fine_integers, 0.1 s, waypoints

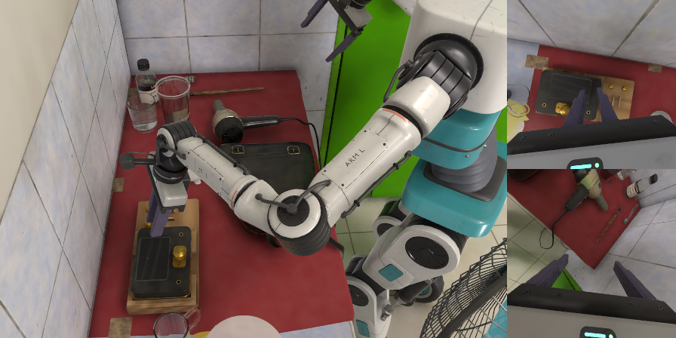R 458 -191 224, 50 4 -86, 84 -26 48, 112. L 483 501 105, 22 18 -96, 81 -58 8, 28. Base. Camera -67 960 982, 38 -59 -72, -84 -55 1
45817,-19132,22362,21985,17110,6294,11186,48262,50121,10549,-27060,-14134,-4412,2782,0,0,0

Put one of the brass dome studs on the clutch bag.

45815,-19123,22371,21985,17114,6304,11186,53410,48207,9383,-27156,-10317,-7489,2683,-6,5,0
